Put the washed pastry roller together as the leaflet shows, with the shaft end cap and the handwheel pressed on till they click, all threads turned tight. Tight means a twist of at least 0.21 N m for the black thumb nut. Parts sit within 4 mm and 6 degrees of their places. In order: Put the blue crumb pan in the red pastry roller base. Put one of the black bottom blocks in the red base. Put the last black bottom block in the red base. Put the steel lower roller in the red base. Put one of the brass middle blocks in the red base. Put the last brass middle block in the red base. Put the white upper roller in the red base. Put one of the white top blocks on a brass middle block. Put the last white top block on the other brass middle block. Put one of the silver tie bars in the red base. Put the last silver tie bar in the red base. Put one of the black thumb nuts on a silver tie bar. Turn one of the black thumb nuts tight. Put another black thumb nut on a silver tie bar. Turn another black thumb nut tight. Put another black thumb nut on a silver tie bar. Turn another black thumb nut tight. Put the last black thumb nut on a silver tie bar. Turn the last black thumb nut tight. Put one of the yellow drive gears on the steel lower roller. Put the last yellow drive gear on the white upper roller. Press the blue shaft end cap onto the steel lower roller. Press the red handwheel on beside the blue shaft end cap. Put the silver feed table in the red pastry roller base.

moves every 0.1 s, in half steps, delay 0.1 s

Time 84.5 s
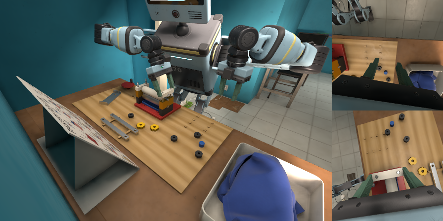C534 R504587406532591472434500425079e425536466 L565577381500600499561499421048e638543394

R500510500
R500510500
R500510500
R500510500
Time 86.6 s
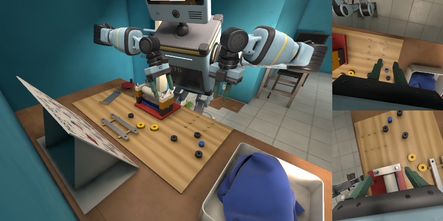C534 R499586410529591472428501430092e422534471 L553580381501600500576499435030e628540388

R417470560512534503500 L392528497499448502500
R404474571514540502500 L389530500499446502500
R397480575516544503500e450482594 L389528500499446502500e397484475
R397482577518544504500e458484597 L388528497499446502500e392484482
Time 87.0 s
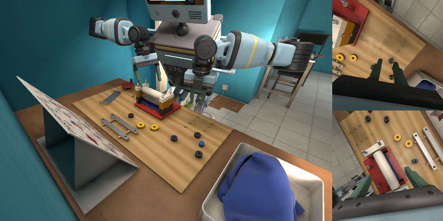C534 R482581422521594473413505451092e413531484 L532586381500600499594499466030e612538381

R398480578518542504500e460500596 L388528497500444500500e390490487
R396480579518544504500e462522593 L388528497500444500500
R396480579518544504500e467530590 L388528497499446502500
R396480579518544504500e475532587 L388528497499446502500
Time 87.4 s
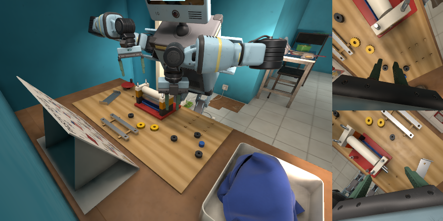C534 R457576442510598481401508487092e402533510 L504593380500600499599500513030e581536379

R398480578517544505500 L390528498497444501500
R398482578518544504500 L388528497497444501500
R402488575518542504500 L390530498499446502500
R414500567515540505500 L394530498499450502500
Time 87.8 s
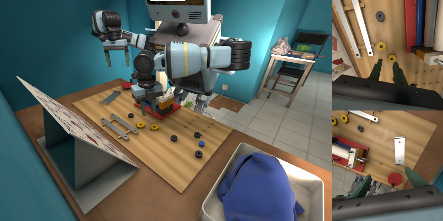C534 R435572459503600491402505521092e400539530 L480599380500600499585500552030e556539384

R431514553514536504500 L410530496499456502500
R451524538512530503500 L432528496499464502500
R473526523510520502500 L453522497499476502500
R490524509506510502500 L475516498500488500500
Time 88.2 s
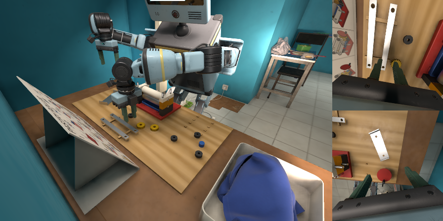C534 R424576468501600499409501542092e400543538 L464605379500600499568501573030e540545392

R497516501e501498503 L490510498
R500506500
R500500500500500500500
hold
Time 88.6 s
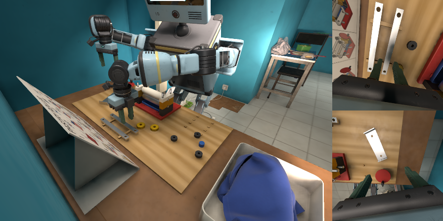C534 R424578469500600500410500544092e400543539 L462606379500600499567501574030e538546393

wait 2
L501510498
L501522498499498502500
L500532500
L502536501
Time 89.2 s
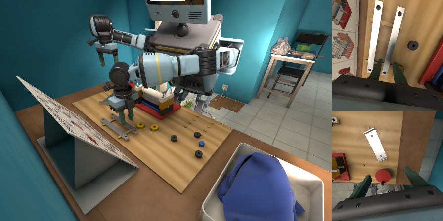C534 R424578469500600500410500544092e400543538 L462609379499600498566502575030e539548392

L500528500
L500516500
L500506500
hold
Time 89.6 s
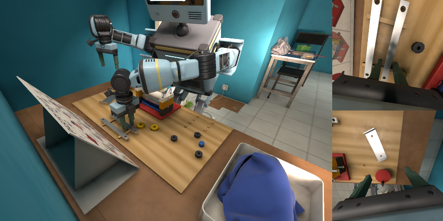C534 R424578469500600500410500544092e400543538 L463614379499600498566502575030e538550392

hold
hold
L500500500498500499470
hold
hold
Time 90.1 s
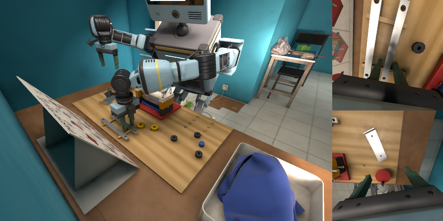C534 R424578469500600500410500544092e400543538 L463615379499600498566502575029e538550392

hold
hold
hold
L500496500
L500488500
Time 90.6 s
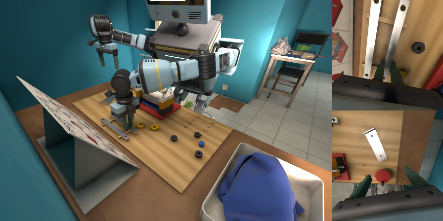C534 R424578469500600500410500544092e400543538 L463614379500600497566502575017e538550392

L504476506
L513462515
L525450524
L535440535
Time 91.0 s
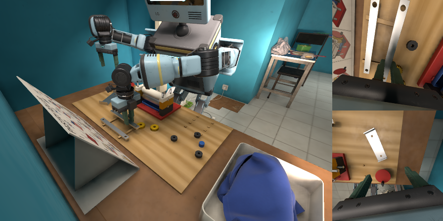C534 R424578469500600500410500544092e400543539 L465607382499600497566503575017e542545390

L545434546503500499500
L555432554e552444486
L558432558e557442490
L560434559
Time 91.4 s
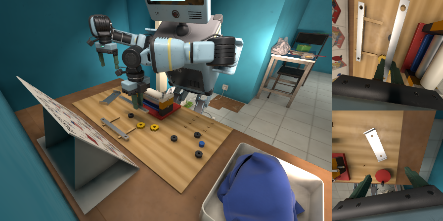C534 R424578469500600500410500544092e400543539 L475594391499600498566502575017e551536388

L558438558
R500500500 L553442554
L545456546
L533474534
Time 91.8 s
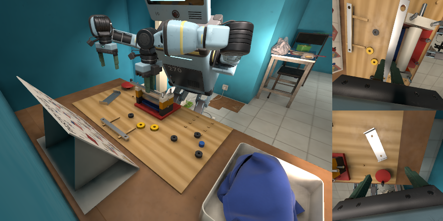C534 R424578469500600500410500544092e400543539 L488580405499600498566502575017e563524387

L521488522
L510498511
L505504504
hold
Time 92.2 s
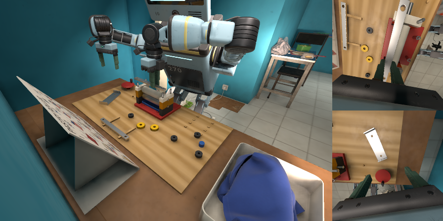C534 R424578469500600500410500544092e400543539 L491579408500600498566501575017e565523386

L500502500500502500500
hold
hold
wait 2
L500504500500498500500
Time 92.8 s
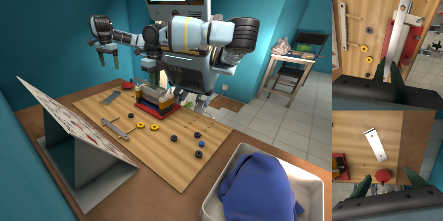C534 R424578469500600500410500544092e400543539 L491579408500600498567501574017e565523386

L500508500
L500510500
L500510500
L500508500
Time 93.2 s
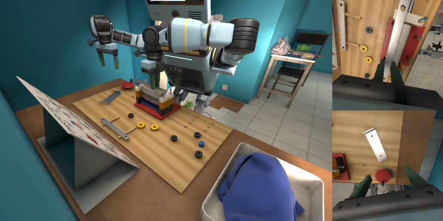C534 R424578469500600500410500544092e400543539 L491582408500600498566501575017e565524386

L500508500
L500510500
L500510500
L500510500
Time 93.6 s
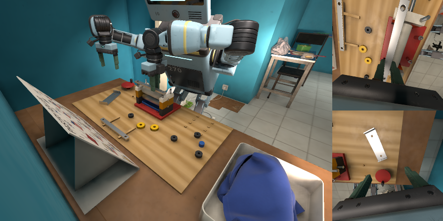C534 R424578469500600500410500544092e400543539 L491584408500600498566501575017e565525386

L501510498
L501510498
L500510500
L499510502
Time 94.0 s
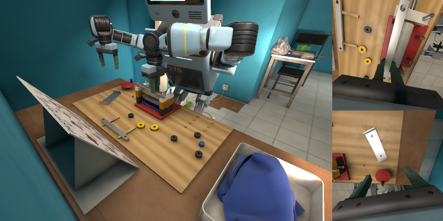C534 R424578469500600500410500544092e400543539 L491586408500600498566501575017e565526385

L499510502
L500508500
L500508500
L500508500
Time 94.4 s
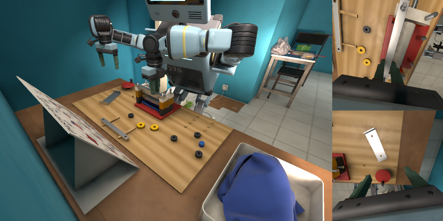C534 R424578469500600500410500544092e400543539 L491588408500600498566501575017e565527385

L500506500
hold
hold
R500500500500500500460 L500502500501500498522
R500500500500500500460
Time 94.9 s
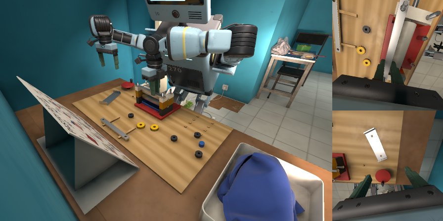C534 R424578469500600500410500544092e400543539 L491589408500600498566501575021e564528385

R500500500500500500460 L500500500500500500500
R500500500500500500460
R500500500500500500467
hold
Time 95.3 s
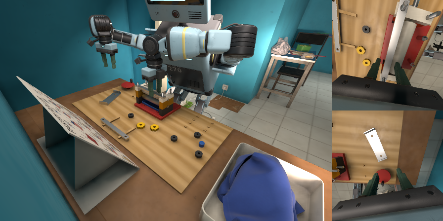C534 R424578469500600500410500544042e400543539 L491589408500600498566501575039e564528385

hold
hold
R502500496500504500500 L500496500
R503502488500508500500 L500488500
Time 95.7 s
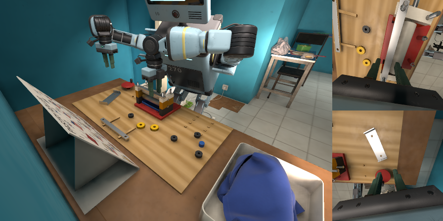C534 R424578469500600500410500544030e400543539 L491589408500600498566501575039e564528385

R506508472500516500500 L501474498500502500500
R510514452500528500500 L503458493500504500500
R513520434500540500500 L511452481500508500500
R518524418500550500500 L523458462500512500500
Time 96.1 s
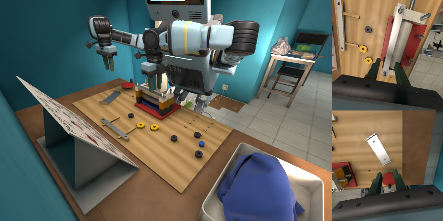C534 R426581458500600500422500562030e399541529 L492580406500600498569501573039e567524385

R520526408500556500500 L538474442500514500500
R521528407500556500500e510484411 L550498421500518500500e562510483
R519530406499556502500e516486413 L557514409500520500500
R519528406499558502500e520492413 L562522403500518500500
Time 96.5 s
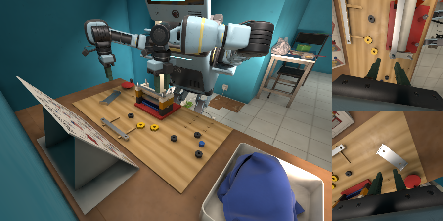C534 R429586441500600501450499587030e400539513 L501578392500600499576501564039e575525383

R519528406498558499500e526498411 L563526401500518500500
R519528406498558499500e530498417 L564526399501520498500
R519528406497558501500e536504413 L563524401500520500500
R521528407499558502500e542506414 L563526401498518499500
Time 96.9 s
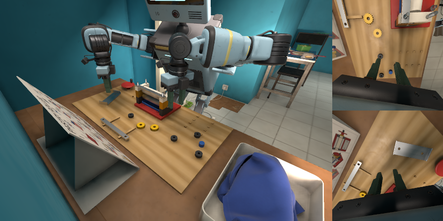C534 R434594417500600500498500600030e408538489 L517584368500600500586500551039e593534379

R521528407500558500500 L562528403498518499500
R518528408498556499500 L560530406500520500500
R518528408497556501500 L554538417500520500500
R517528411499554502500 L542554433498518499500
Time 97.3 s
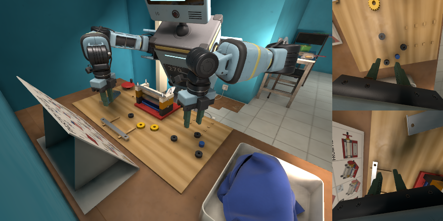C534 R438600397500600501541500591030e419541471 L530591347500600500593500538039e600540378

R516528424499546502500 L528562456498516499500
R512528442498536499500 L515562476500512500500
R506522461498524499500 L504552491500508500500
R502516479499512502500 L501534498
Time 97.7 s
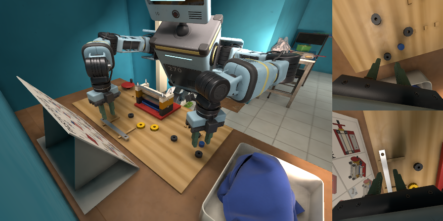C534 R441606383500600501565499576030e430546459 L534604340501600500596499529039e602547377

R501510492499506502500 L500516500497502501500
L500506500
L500502500500500500500
hold
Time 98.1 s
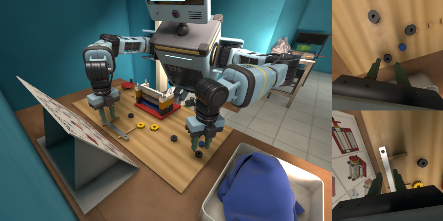C534 R441607382499600500567500574030e432547458 L534606340500600499596500528039e602548377

hold
hold
R500510500
R500522500501498498500
R500534500
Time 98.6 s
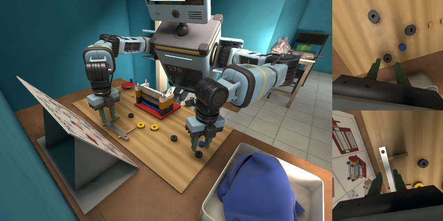C534 R441609382500600500566500575030e432547458 L534606340500600499596500528039e602548377

R500538500
R500530500
R500516500
hold
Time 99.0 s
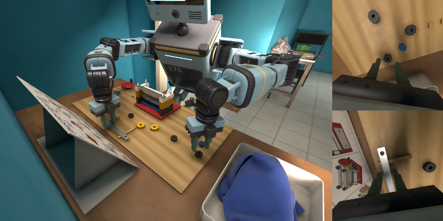C534 R441616382500600501566499575030e431551457 L534606340500600499596500528039e602548377

hold
hold
R500500500498500499470
hold
R500500500500500500500
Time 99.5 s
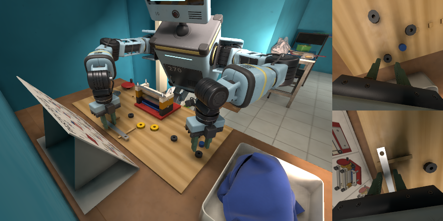C534 R441616382500600500566500575021e431551458 L534606340500600499596500528039e602548377

hold
R500496500
R500488500
R500478500500494500500
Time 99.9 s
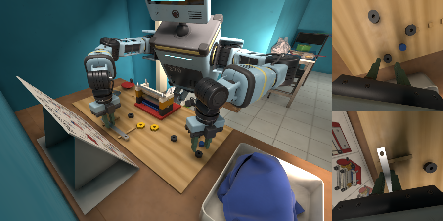C534 R441615382500600500566500575017e431551458 L534606340500600499596500528039e602548377

R500470500500484500500
R500462500500472500500
R498458499500460500500
R500462500500450500500
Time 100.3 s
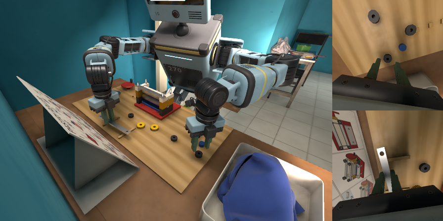C534 R441609382500600500556500583017e431548458 L534606340500600499596500528039e602548377

R502466501500442500500
R500468500500440500500
R500468500500440500500
R502470501500438500500
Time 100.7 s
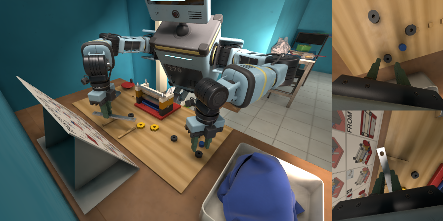C534 R441601382500600501512499599017e432545458 L534606340500600499596500528039e602548377

R504472502500438500500
R506474507500440500500
R510478511500440500500
R515484515501440498500
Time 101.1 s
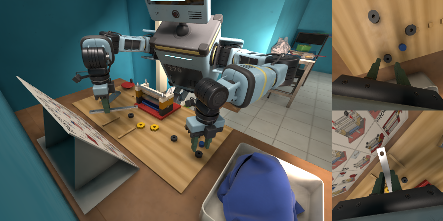C534 R442595383500600501465499594017e431542459 L534606340500600499596500528039e602548377

R520488520501438498500
R519488521500438500500e487486516
R519488521500440500500 Le498490499
R521488522501440498500
